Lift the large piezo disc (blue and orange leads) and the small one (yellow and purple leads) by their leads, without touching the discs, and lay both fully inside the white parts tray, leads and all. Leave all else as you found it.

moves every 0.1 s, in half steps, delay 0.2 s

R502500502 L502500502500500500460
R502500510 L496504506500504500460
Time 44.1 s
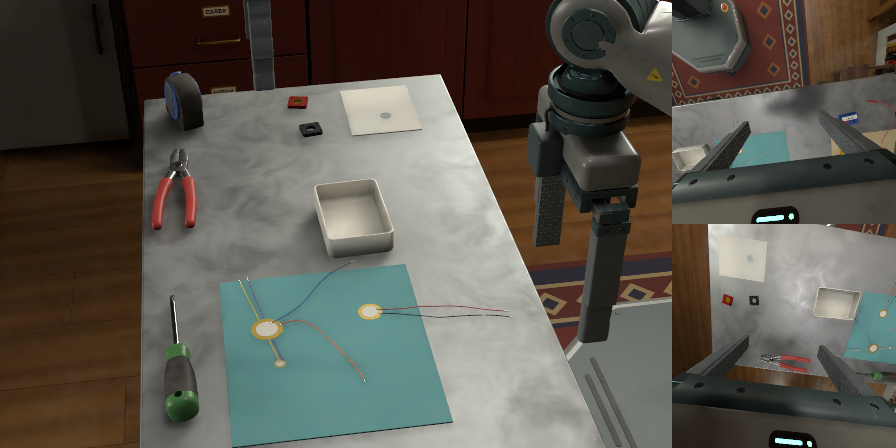C535 R476660560500600500513500401128e528625619 L553659445500600500513500401128e626628422

R500500518 L484510512500510500460e482492502
R498502540e492498534 L462522524500524500468e464486506
R495502560e489496556 L438532537500538500500e442490513
R491500584e487488580 L415544551500552500500e418500523
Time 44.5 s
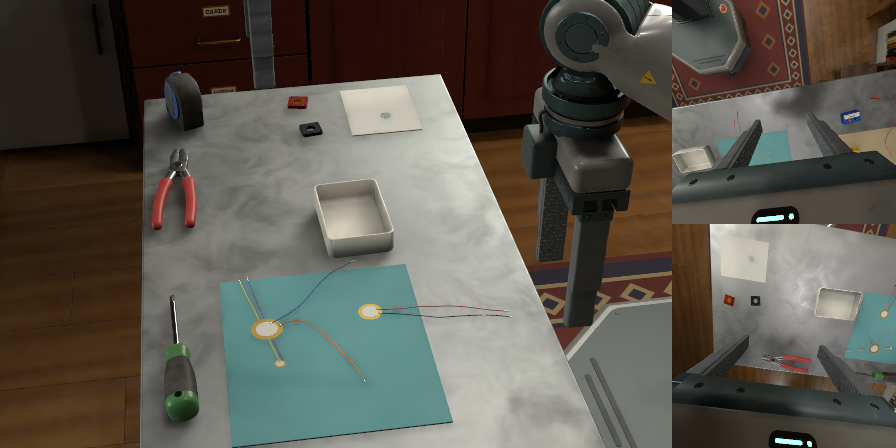C535 R476660562500600500513500401128e527626622 L550661447500600500507500400060e624627422

R489500598e489478596 L397556561500564502500e402502531
R489500602e493468602 L387562565498570502500e394506539
R493500596e499466596 L385562565498572502500
R495500576e503466574 L383564567500572502500
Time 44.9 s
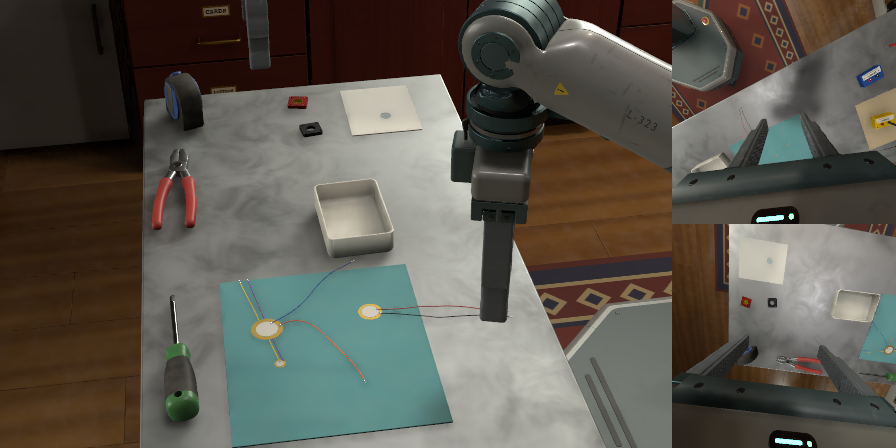C535 R474660578499600500513500401128e525623639 L532670456501600500471501404060e608627427

R497500554e502472546 L383564567500574502500
R498500532e502482522 L389562563500570502500
L399556557500564504500
R504502506 L420544547500550504500
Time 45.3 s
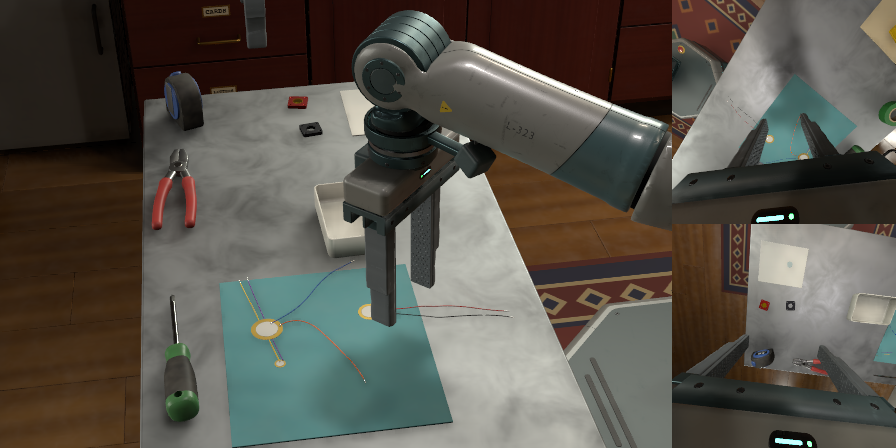C535 R472659588500600500513500401128e525619651 L511681467502600500432501426060e589631437

L444530533498534504500
L468518520498520502500
hold
hold
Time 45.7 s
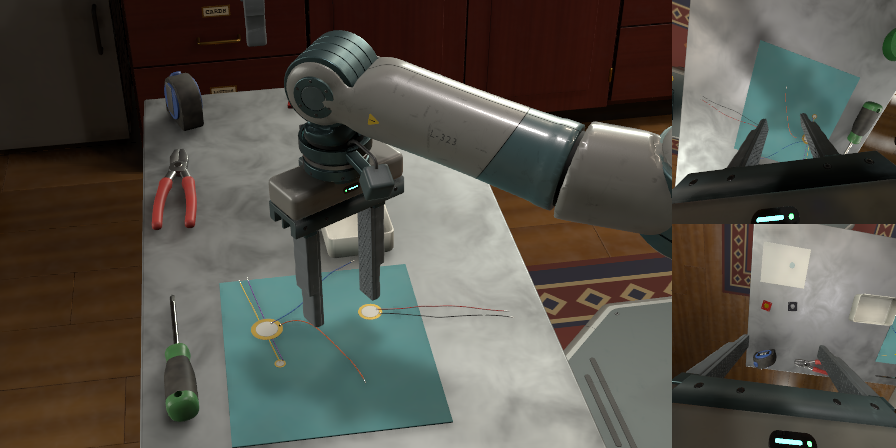C535 R472660589500600500513500401128e525619651 L500688474501600500416501445060e579633445

L502500502500500502500
L502500502
hold
hold
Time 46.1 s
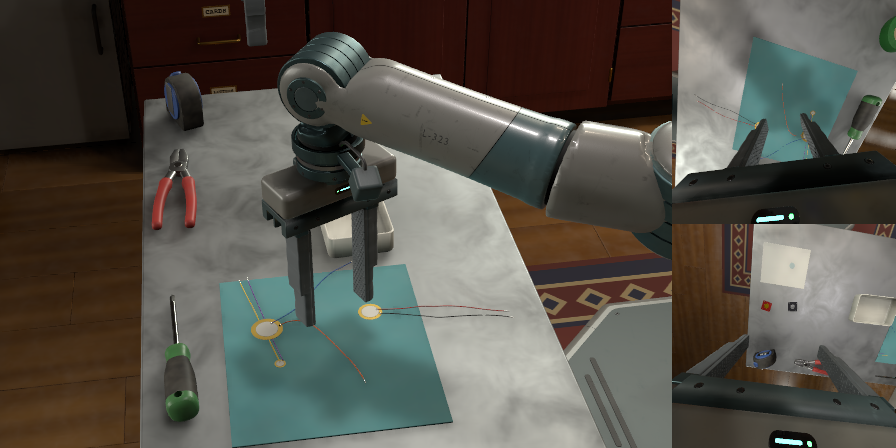C535 R472660589500600500513500401128e525619651 L499688474500600500416500446060e578634445

R502502504
R504502506
L504500502
hold
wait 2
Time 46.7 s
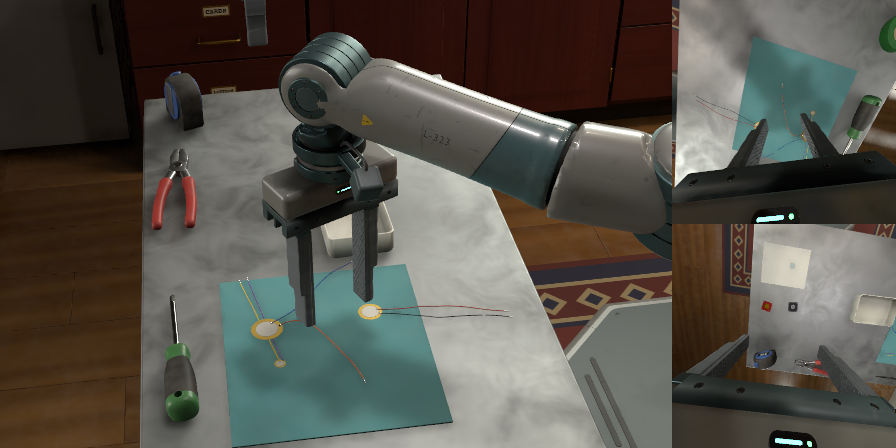C535 R473660589500600500513500401128e525619652 L499688474500600500416500446060e579634445

L504510498500500500460
L508522490500502500460
L514540482500502500462
L516550476500504500500
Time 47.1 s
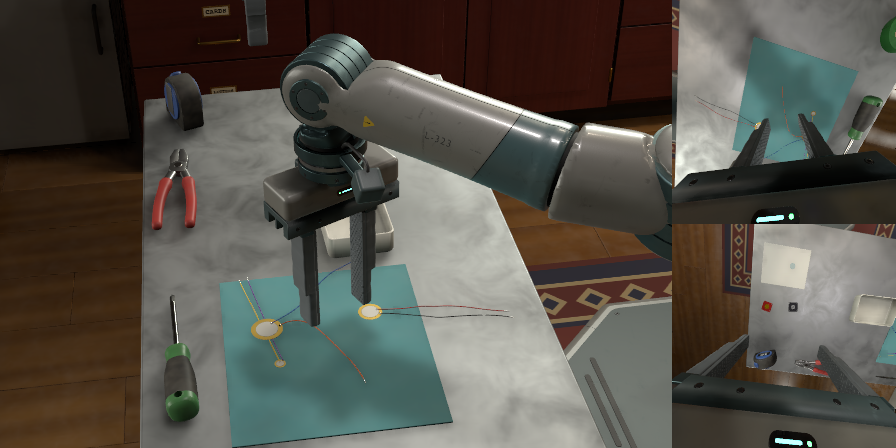C535 R473660589500600500513500401128e525619652 L500689474500600500416500446022e579634445

L516554478
L510548486
L506536494
L504522500
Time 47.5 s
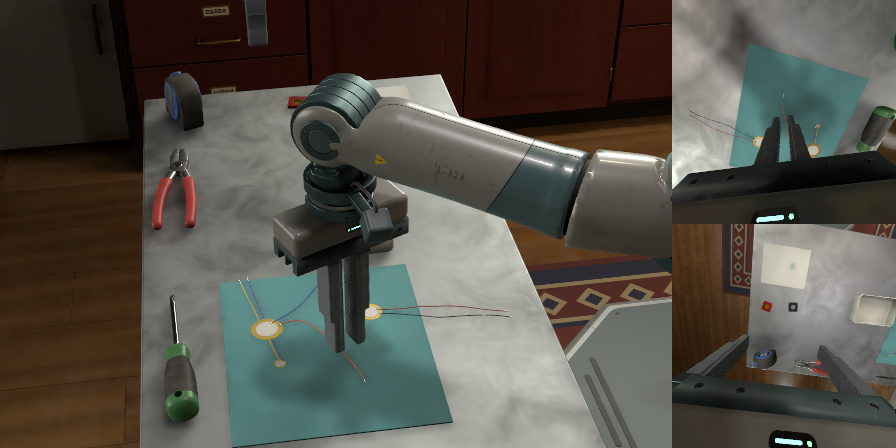C535 R473660589500600500513500401128e525619652 L502698469500600500415500448014e583639443

L502510502
L502504502
hold
L502504502500500500494
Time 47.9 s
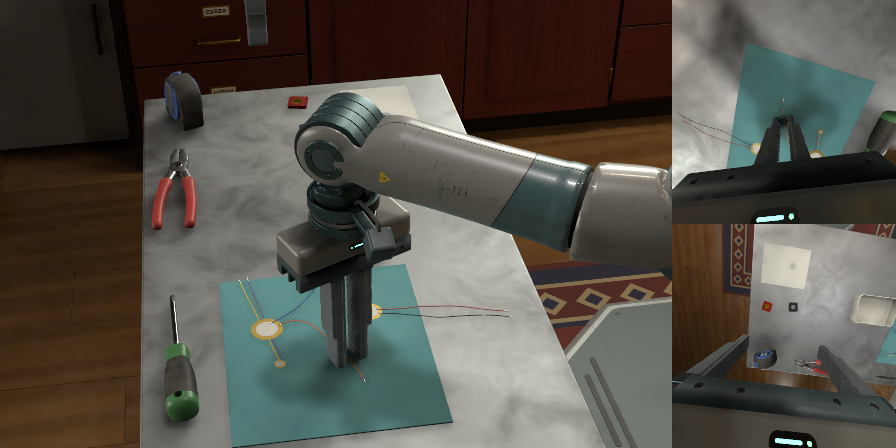C535 R473660590500600500513500401128e525619652 L502701469500600500415500448014e583640442

hold
hold
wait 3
L502504502500500500497
hold
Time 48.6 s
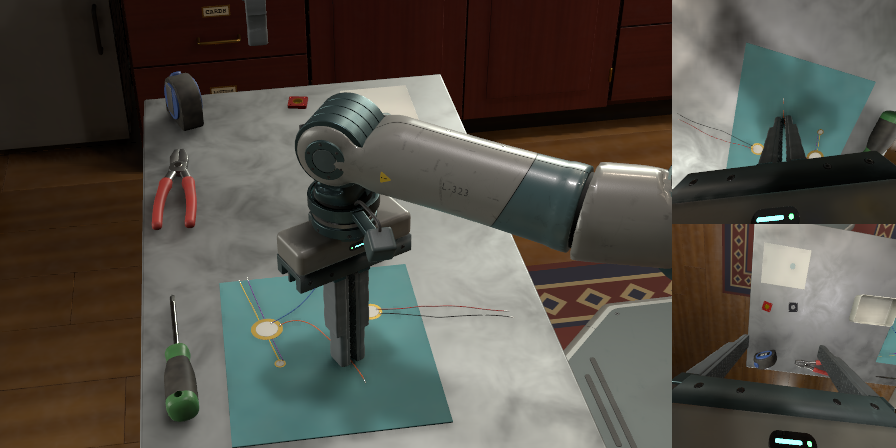C535 R473660590500600500513500401128e525619652 L502701469500600500415500448007e583640442

hold
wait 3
L504498506500494500500
L508492512500484500500
L514484526500462500500
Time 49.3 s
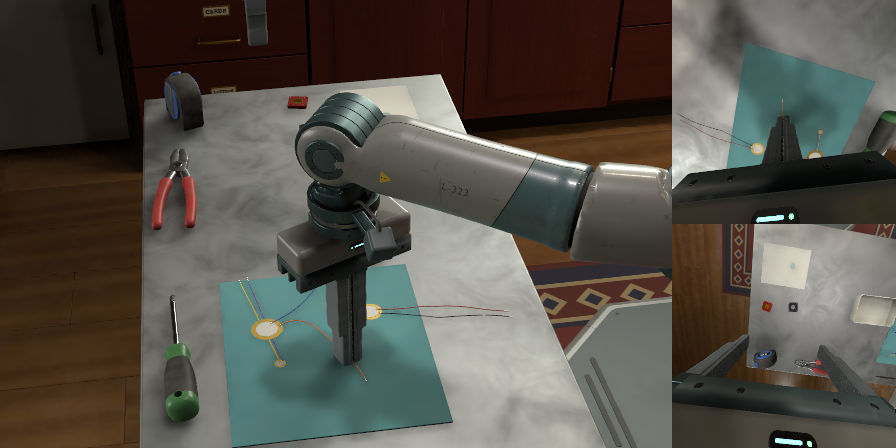C535 R473660589500600500513500401128e525619652 L502701469500600500415500447001e583640442

L520478538500442500500
L523480550500426500500e494494504
L523486556500416500500
L517490560500412500500
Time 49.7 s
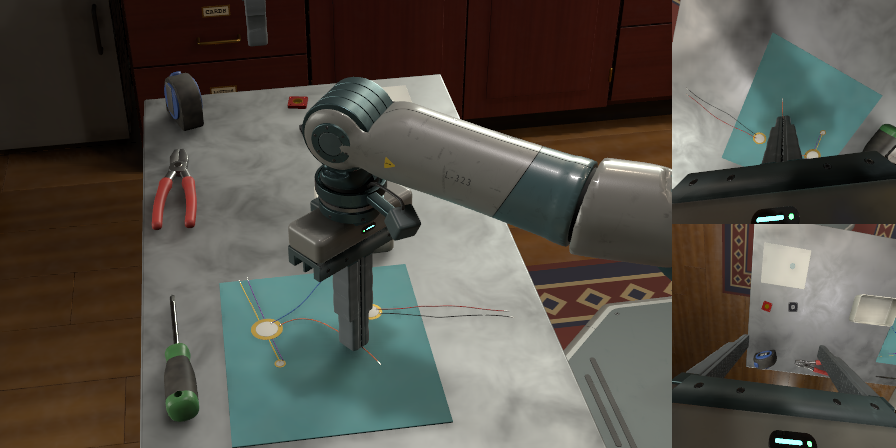C535 R473660589500600500513500401128e525619652 L505698475500600500435500424001e583640442

L511494562500410500500
L501498562500408500500
L495500562502408498500
L489504562502410498500
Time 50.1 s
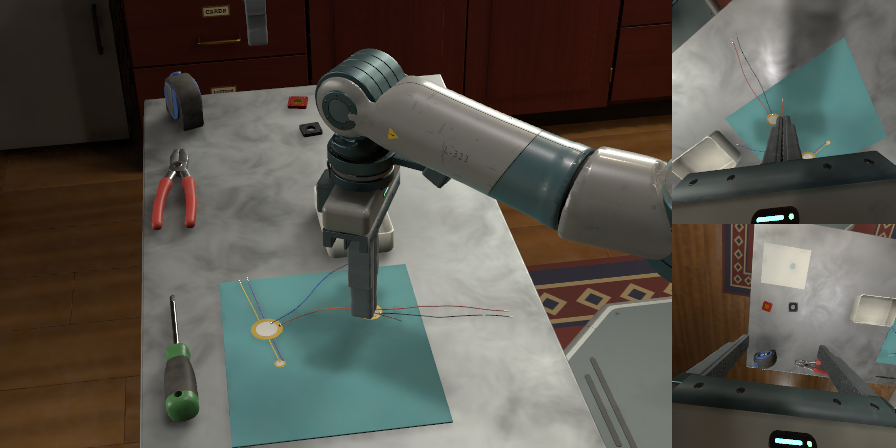C535 R473660589500600500513500401128e525619652 L507696485499600499485499401001e581641444

L483504560502410500500e458504538
L475506556500410500500
L469506552500410500500
L466512546500418500500
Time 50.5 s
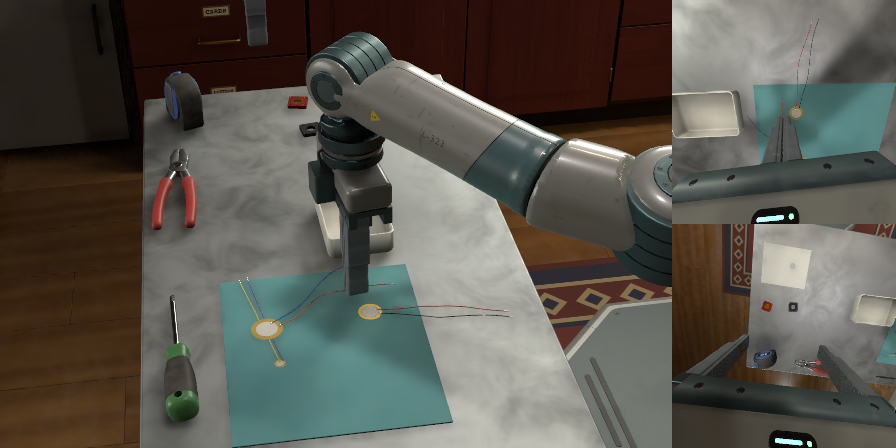C535 R473660589500600500513500401128e525619652 L503697496500600500539500408001e574642450

L468514540500428502500
L476514528500448502500
L486512516500468502524
L494508506500484500500
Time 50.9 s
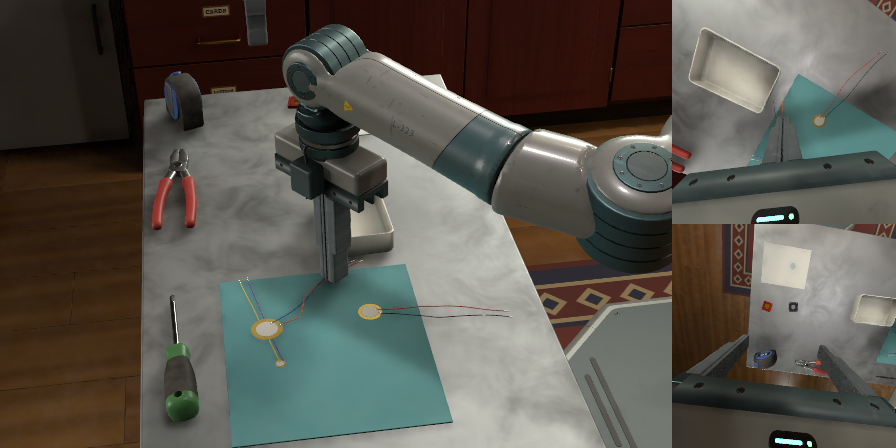C535 R472660590500600500513500401128e525619652 L497699503500600500576500435001e569645457

L500504504
hold
hold
hold
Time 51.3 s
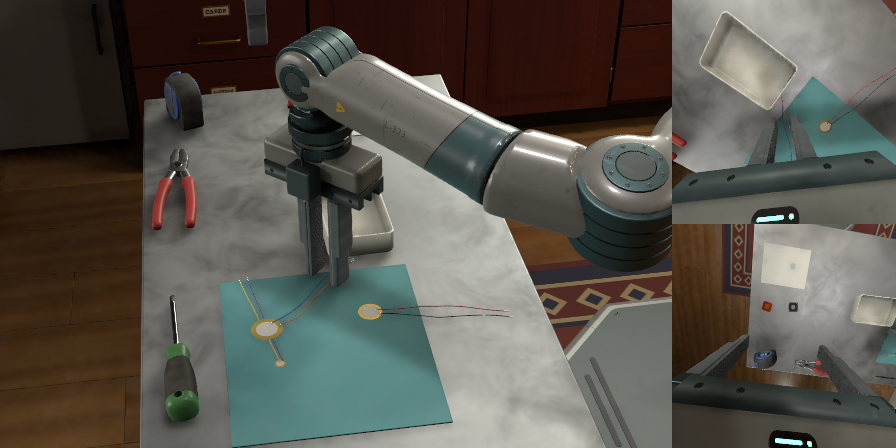C535 R473660590500600500513500401128e525619652 L496700504500600500580500441025e568645458

hold
L502504500
L502506500
L502508502
L502506502
hold
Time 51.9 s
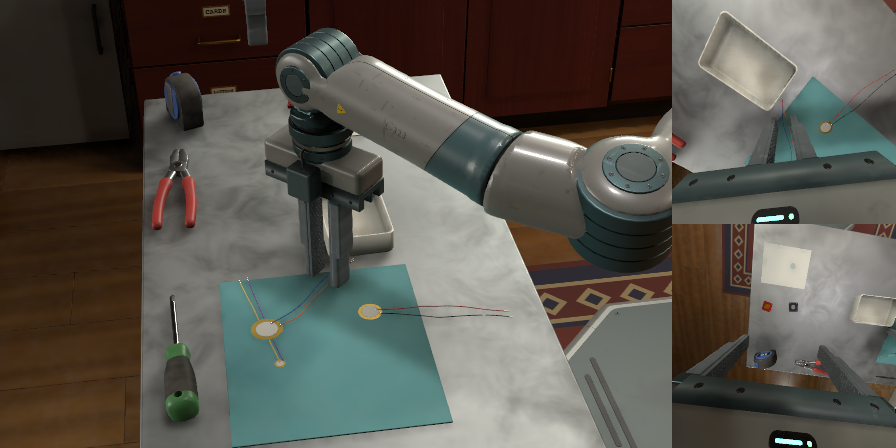C535 R473660590500600500513500401128e525619652 L497701503500600500580500440025e568646458

L502506502500500500483
hold
hold
hold
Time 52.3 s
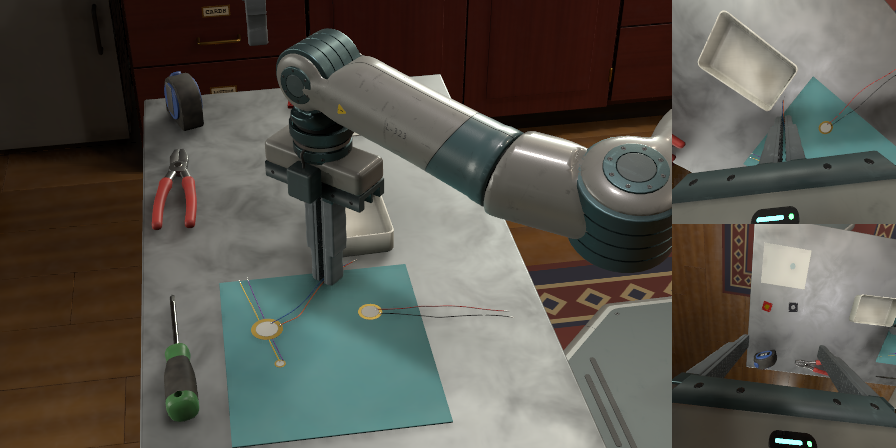C535 R473660590500600500513500401128e525619652 L497701504500600500580500440005e568646458

hold
hold
L502504502500500500497
hold
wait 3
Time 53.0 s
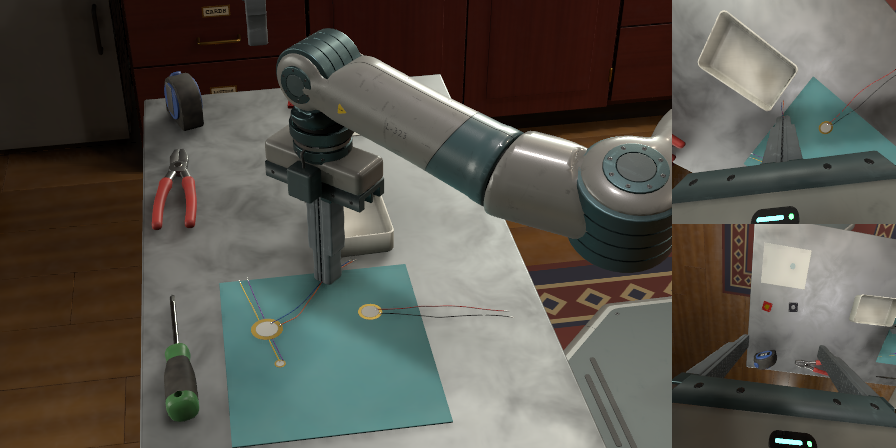C535 R473660590500600500513500401128e525619652 L497701504500600500580500440001e568646458

hold
L500498498
L496490494
L490474484
L484456478
L480436470
L476420468498498500500
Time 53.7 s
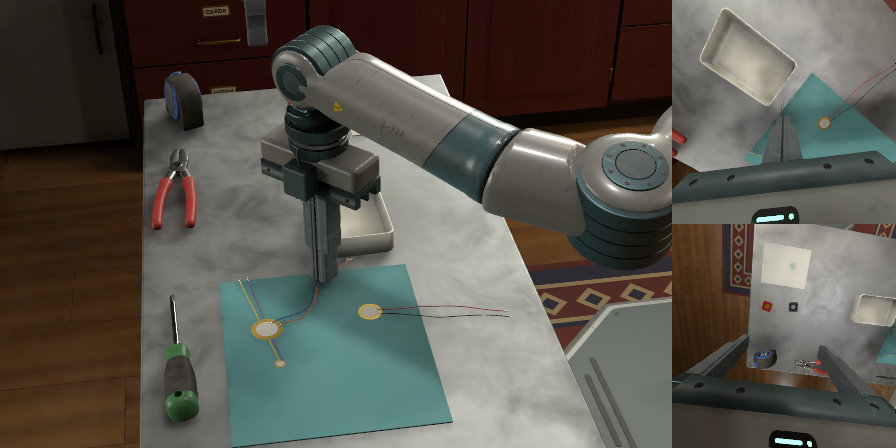C535 R472660590500600500513500401128e525619652 L495697501500600500580500440001e567644458

L480406474498494500500e484428508
L486396486500488500500e484410508
Re500498494 L500394506500480502500e492400504
L516400528500474502500e496404504
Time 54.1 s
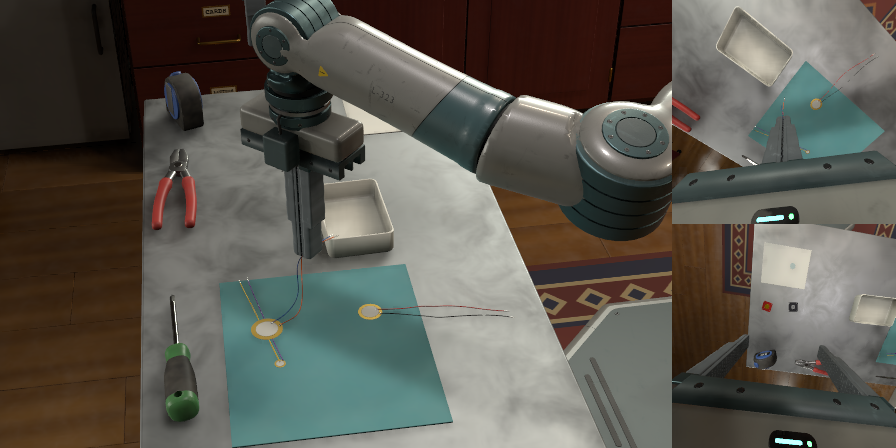C535 R472660589500600500513500401128e525619652 L491682496500600500582500443001e565632459

L537416558498464500500e498416508
L551434581500456500500e496426512
L561454597500450500500e496440514
L563470599500450500500
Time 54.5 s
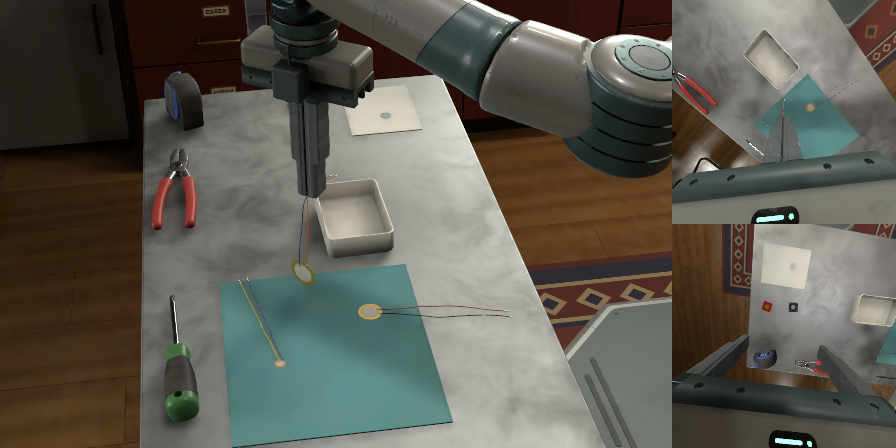C535 R473660590500600500513500401128e525619652 L495666504500600500592500461001e565617459

L561486589502456498500
L551496575502464498500
L537500556502474498500
L524500540500482500500
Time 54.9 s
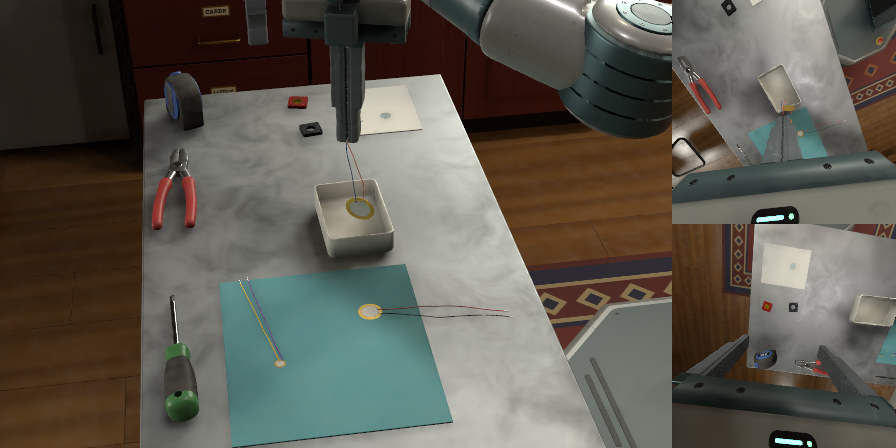C535 R473660590500600500513500401128e525619651 L505662520500600499599500488001e564612461

L514500522
L508500510502496500500
hold
L502502500
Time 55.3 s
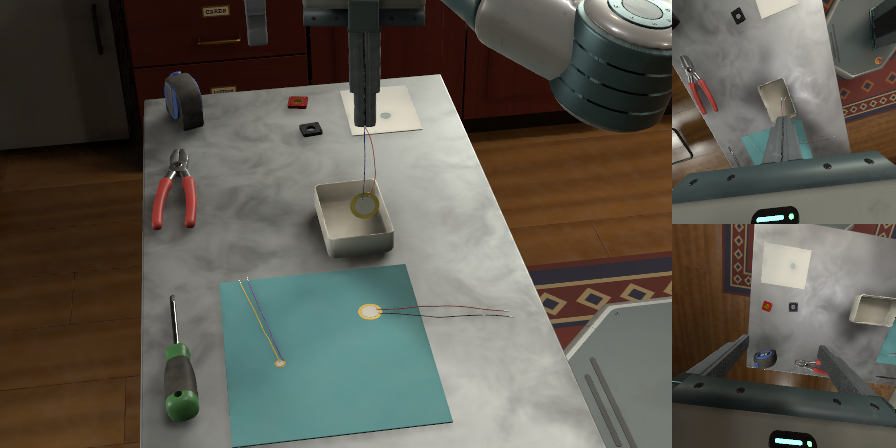C535 R473660590500600500513500401128e525619651 L508661525499600499600500496001e563611462

hold
hold
hold
hold
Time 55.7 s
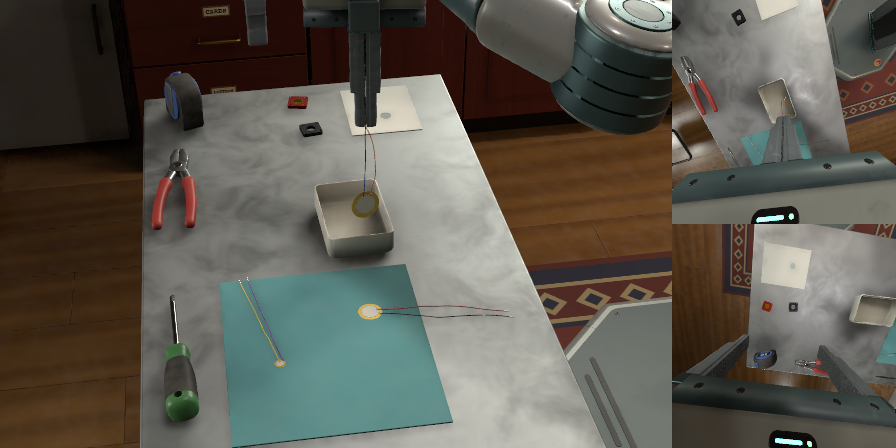C535 R473660590500600500513500401128e525619652 L508662525500600500600500496001e564612462

hold
hold
hold
L502510500
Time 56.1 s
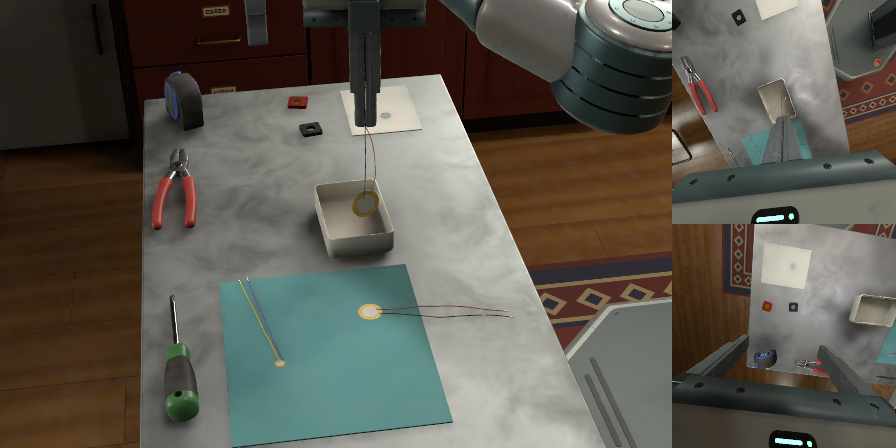C535 R473660590500600500513500401128e525619652 L508662525500600500600500496001e564612462

L502520500
L502536500500502500500
L500548504500508500500
L494552520500522500500
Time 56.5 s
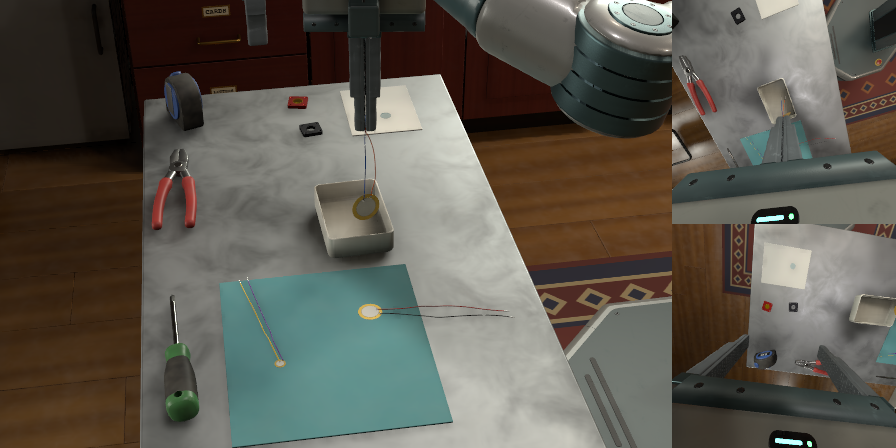C535 R473660590500600500513500401128e525619652 L508664525500600500600500496001e564613462

L486546538500536500500
L483538552500554500500e468514542
L481532554498570500500
L482528546500582502500
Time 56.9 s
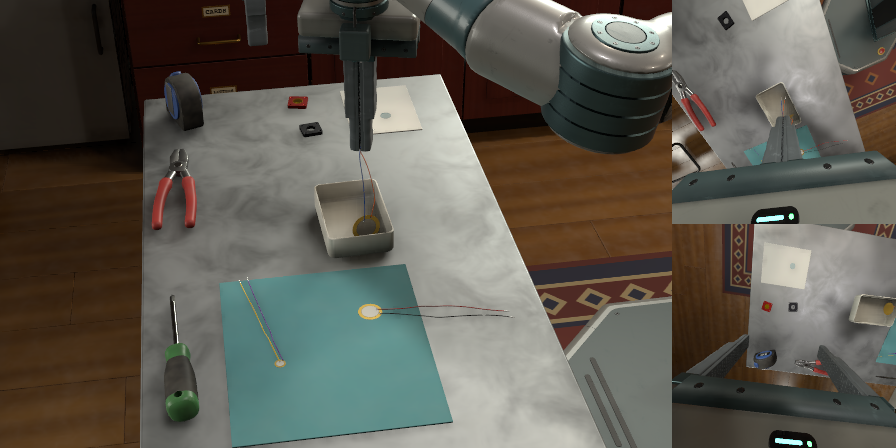C535 R473660589500600500513500401128e525619652 L506673530500600500597500476001e560618465

L486530536500588502500
L488528524500590502500
L490526518500590500500
L494524512500590500500
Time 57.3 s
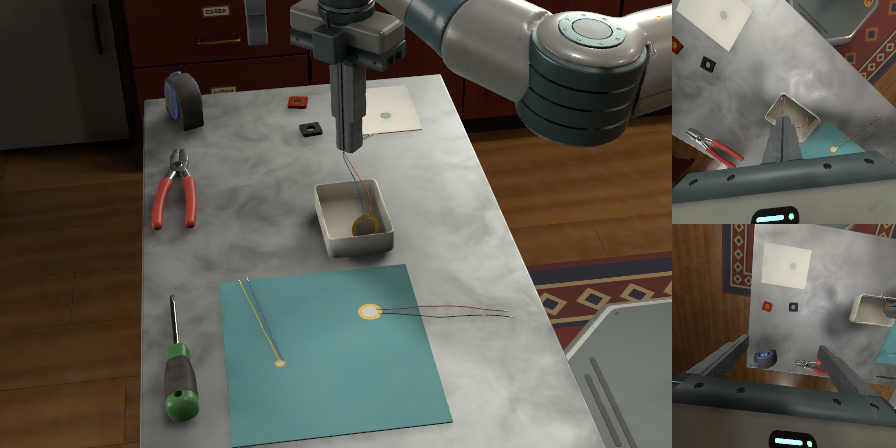C535 R473660590500600500513500401128e525619652 L503678537500600500572500431001e556621471

L496522508500590500500e494510510
L498520504500590502500e498506504
L500520500500590502500e496506506
L500520498500592500500e500510500
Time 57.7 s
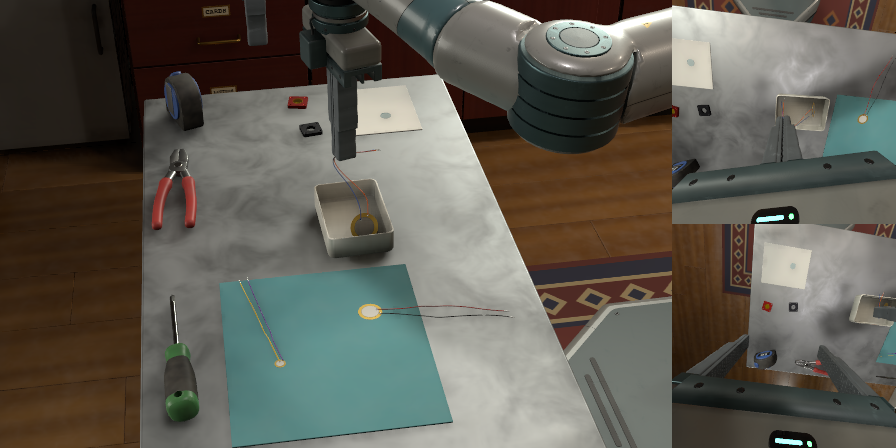C535 R472660590500600500513500401128e525619652 L502682539500600500524500403001e555623473

L500518498500592500500
R502500500 L500518498500590500500
L502522498500590500500
L500522496500590500500
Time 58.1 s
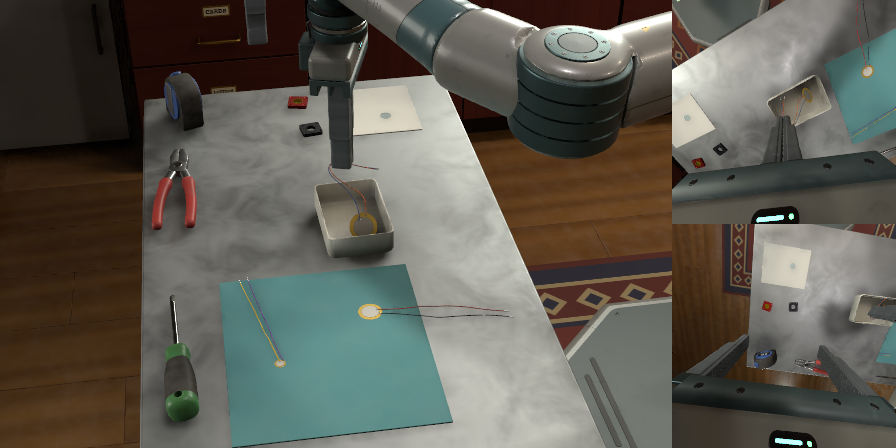C535 R473660590500600500513500401128e525619652 L501685538500600500469500405001e555625473

L500524496500590500500
L500534498500584500500e498514504
L500542498500574502500e496516506
L500548500500556502500
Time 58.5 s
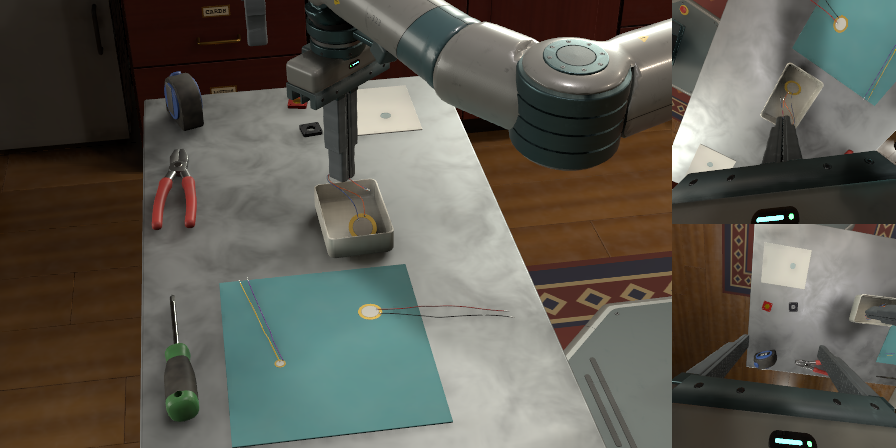C535 R472660590500600500513500401128e525619652 L501690538500600500424501435001e556628472

L500548500500536502500
L500540500500520500500
L502528500
hold
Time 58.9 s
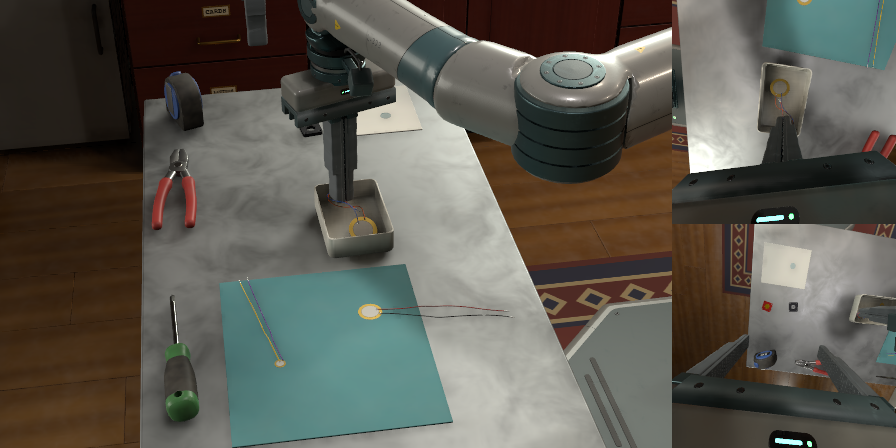C535 R472660590500600500513500401128e525619652 L501698537500600500409500458001e556632472

hold
hold
hold
hold
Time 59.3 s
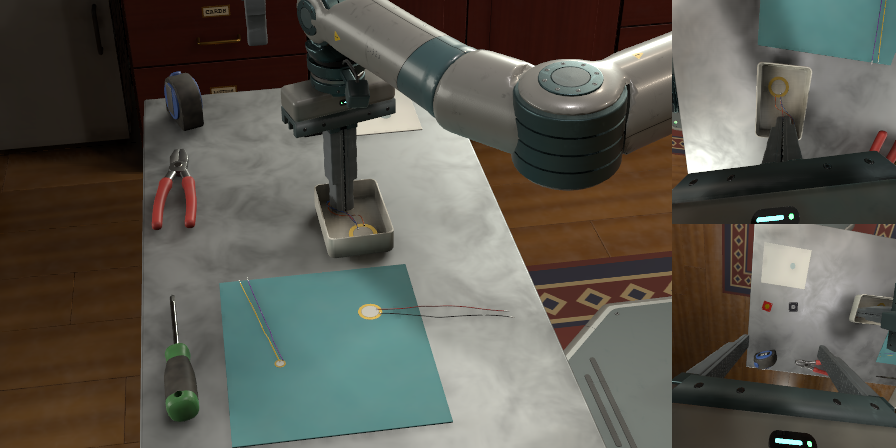C535 R472660590500600500513500401128e525619652 L501699537500600500409500460001e556633472

hold
hold
hold
L500502500500500500513
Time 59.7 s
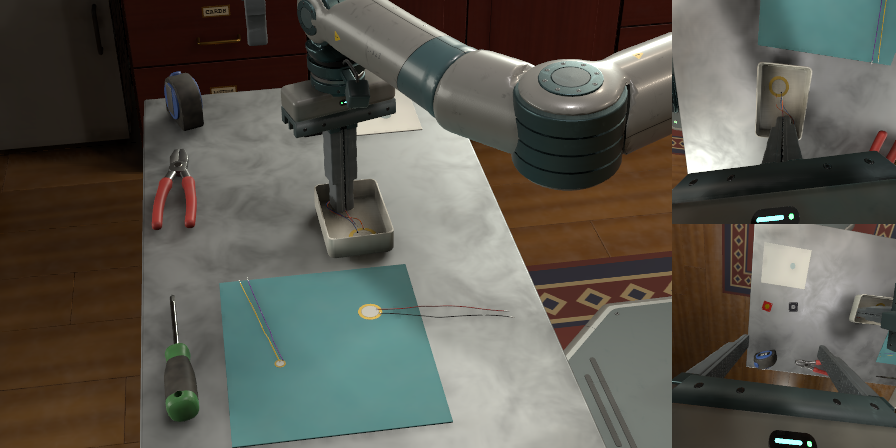C535 R472660590500600500513500401128e525619652 L501699537500600500409500459001e556633472

hold
hold
L502500502
L502494502
L502484502
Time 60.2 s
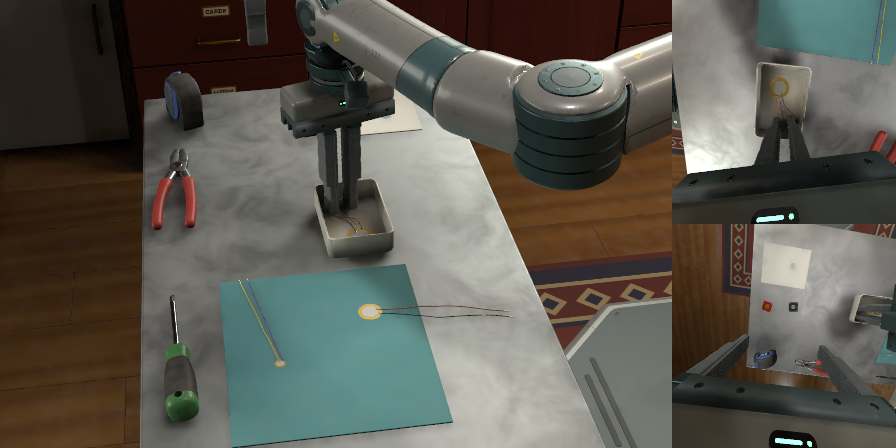C535 R472660590500600500513500401128e525619652 L500699537500600500409500459014e556633472

L500468498
L498450490
L488440472500500500506
L473440448500502500500
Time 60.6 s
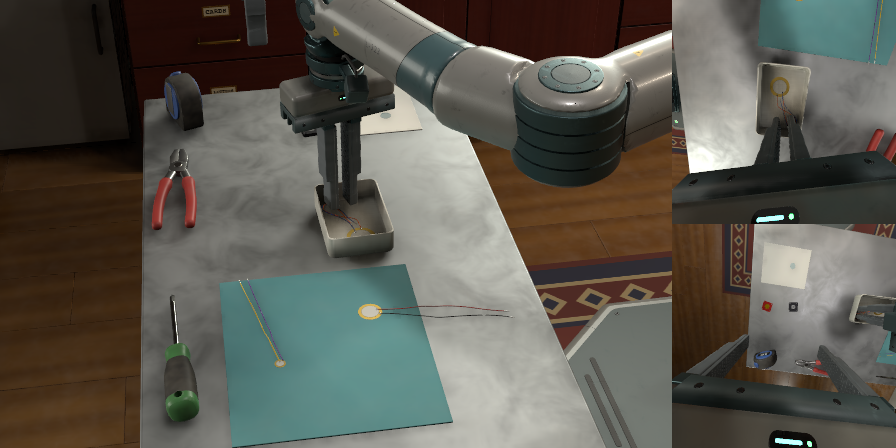C535 R472660590500600500513500401128e525619652 L500696537500600500409500460014e556630472

L457454420
Re500496492 L443476395500504500500e512478480
L435494375
L429504365498504502500
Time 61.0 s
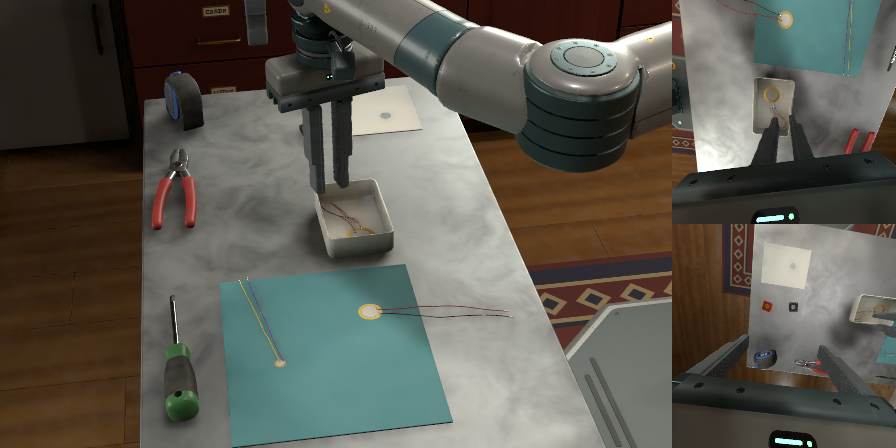C535 R473660590500600500513500401128e525619652 L495686527500600501408501460020e558625469

L431506369498504502500
L437508381498506502500
L449506405
L463506432
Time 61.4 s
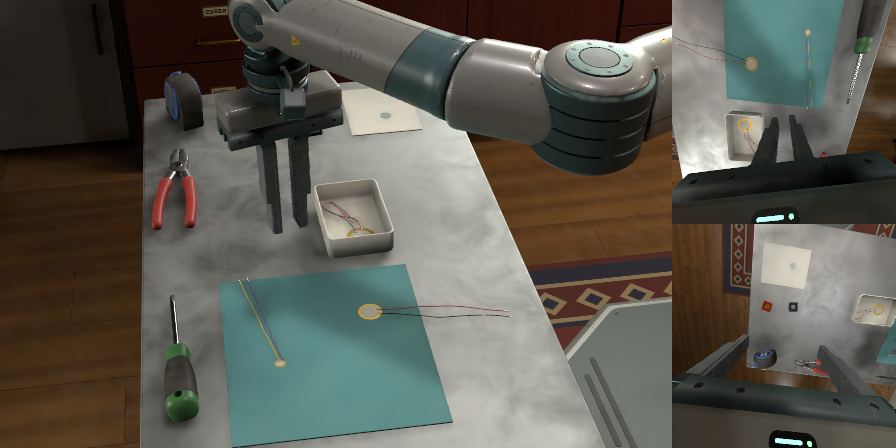C535 R472660589500600500513500401128e525618652 L482686504501600501407501463020e559625467

L480504462
L492502484
L498500496
hold
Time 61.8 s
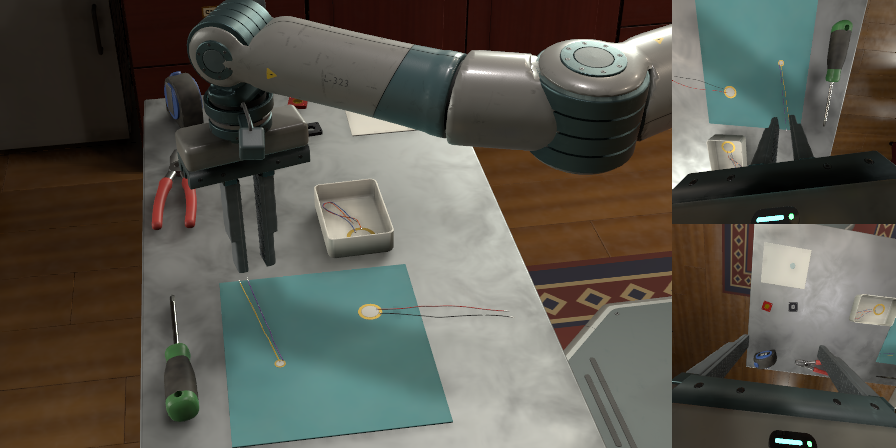C535 R472660589500600500513500401128e525618652 L476687492501600501407501464020e558625468

hold
hold
hold
hold
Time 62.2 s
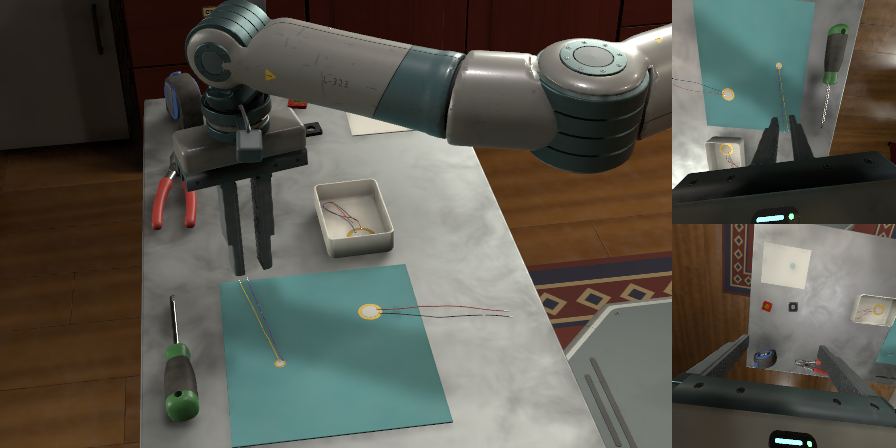C535 R472660589500600500513500401128e525618652 L476687492500600500407500464020e558625468

hold
hold
hold
hold
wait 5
